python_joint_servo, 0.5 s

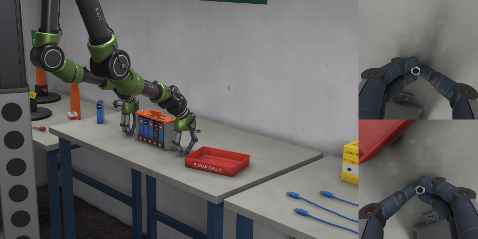R joints -35 16 51 -29 -33 -135, 515 43 17, 0 0 -100, -99 -17 0, 2, tips 0 -11 145, 12 9 146, -12 7 146. L joints 21 -15 87 -21 -35 -149, 369 358 17, 0 0 -100, 77 64 0, 1, tips 0 10 145, 12 -8 146, -12 -8 146. Torso joints 834. Base. Camera -117 -1840 708, 30 92 -27, 95 -31 0
right.servo_j([-0.604, 0.280, 0.898, -0.511, -0.582, -2.362])
right.gripper.move(0.002)
right.move_thumb(0.000, -0.011, 0.145)
right.move_index(0.012, 0.009, 0.146)
right.move_middle(-0.012, 0.007, 0.146)
left.servo_j([0.373, -0.267, 1.516, -0.362, -0.606, -2.592])
left.gripper.move(0.001)
left.move_thumb(0.000, 0.010, 0.145)
left.move_index(0.012, -0.008, 0.146)
left.move_middle(-0.012, -0.008, 0.146)
torso.move(0.834)
base.move(0.000, 0.000, 0.000)

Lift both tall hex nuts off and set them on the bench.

right.servo_j([-0.601, 0.285, 0.887, -0.513, -0.576, -2.361])
right.gripper.move(0.000)
right.move_thumb(0.000, -0.010, 0.145)
right.move_index(0.012, 0.008, 0.146)
right.move_middle(-0.012, 0.006, 0.146)
left.servo_j([0.372, -0.263, 1.513, -0.363, -0.608, -2.591])
left.gripper.move(0.000)
left.move_thumb(0.000, 0.008, 0.144)
left.move_index(0.012, -0.006, 0.145)
left.move_middle(-0.012, -0.006, 0.145)
